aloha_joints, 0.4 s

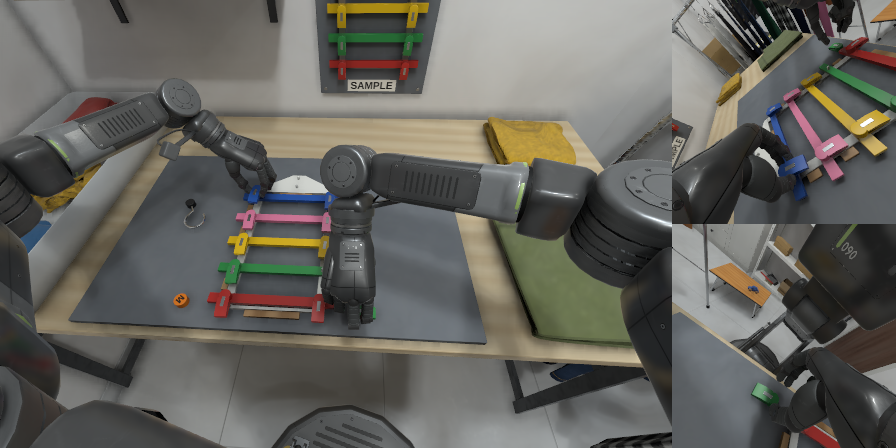R joints 92 -3 -99 81 123 -95 -113, 318 66 60, 0 0 -100, -96 -26 0, 32, tips 15 23 125, 24 70 125, 6 70 126, -10 41 66, -21 39 59. L joints 83 62 -85 74 121 -69 -73, 513 359 57, 0 0 -100, -25 97 0, 16, tips 14 -32 125, 24 -62 126, 6 -63 126, -10 -43 56, -22 -42 51. Torso joints 247. Base. Head 18 47. Camera 109 28 530, 59 21 -78, 30 -95 -2
[1.443, 1.082, -1.479, 1.287, 2.118, -1.205, -1.267, 0.16, 0.014, -0.032, 0.125, 0.024, -0.062, 0.126, 0.006, -0.063, 0.126, -0.010, -0.043, 0.056, -0.022, -0.042, 0.051, 1.600, -0.046, -1.724, 1.406, 2.138, -1.666, -1.969, 0.33, 0.015, 0.023, 0.125, 0.024, 0.070, 0.125, 0.006, 0.070, 0.126, -0.010, 0.041, 0.066, -0.021, 0.039, 0.059, 0.247, 0.000, 0.000, 0.000, 0.310, 0.813]

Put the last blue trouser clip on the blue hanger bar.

[1.395, 1.115, -1.454, 1.297, 2.174, -1.141, -1.270, 0.01, 0.017, -0.051, 0.119, 0.022, -0.051, 0.123, 0.006, -0.055, 0.123, -0.010, -0.043, 0.056, -0.021, -0.041, 0.051, 1.600, -0.045, -1.724, 1.406, 2.138, -1.666, -1.969, 0.34, 0.015, 0.024, 0.125, 0.024, 0.070, 0.125, 0.006, 0.070, 0.125, -0.010, 0.041, 0.066, -0.021, 0.039, 0.059, 0.247, 0.000, 0.000, 0.000, 0.308, 0.813]
